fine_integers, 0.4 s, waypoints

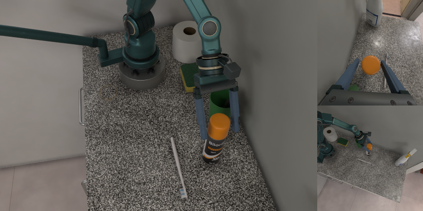R 369 56 138, 56 -8 -82, -13 -99 0, 66. Camera 687 -225 735, -58 24 -78, 39 92 -1
36877,5593,13826,29512,-1972,9232,6641

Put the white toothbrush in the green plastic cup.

36646,5584,14522,29514,-2003,9316,6641
